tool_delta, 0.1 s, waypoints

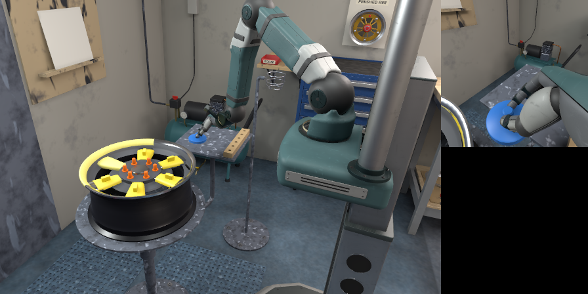R -77 587 1238, -66 75 4, 5 0 100, 5, tips 15 32 124, 16 59 125, 7 44 66. Base. Camera 698, 1 46 89, 100 -2 0

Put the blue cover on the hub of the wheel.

R559432534513500485495t501512497i502488496m500501498
